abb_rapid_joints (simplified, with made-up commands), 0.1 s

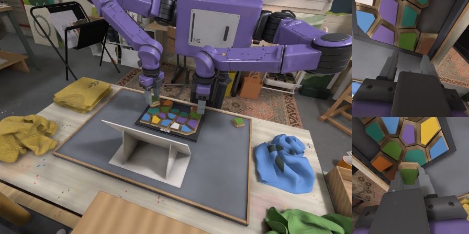R joints 119 46 48 129 -66 -74 27, 378 -163 87, 0 -1 -100, 93 -37 1, 35. L joints 95 30 74 124 -65 -94 43, 338 49 86, 0 5 -100, -98 -18 0, 51. Torso joints 786. Base. Camera 930 148 552, -70 -25 -67, -37 93 4
T_ROB_R: MoveAbsJ [119.0,46.4,48.0,129.0,-66.2,-73.8,26.7], v10, fine, tool0;
T_ROB_R: g_MoveTo 35.3;
T_ROB_L: MoveAbsJ [94.8,29.6,73.8,124.4,-65.5,-94.4,43.5], v10, fine, tool0;
T_ROB_L: g_MoveTo 50.7;
Set_torso [786.3];
Set_base [0.0,0.0,0.0];

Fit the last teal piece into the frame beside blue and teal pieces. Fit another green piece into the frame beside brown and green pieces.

T_ROB_R: MoveAbsJ [119.3,30.6,51.0,129.1,-64.5,-67.0,63.5], v800, fine, tool0;
T_ROB_R: g_MoveTo 32.4;
T_ROB_L: MoveAbsJ [98.7,46.4,68.2,135.0,-65.9,-95.4,52.2], v800, fine, tool0;
Set_base [-0.1,0.0,0.0];
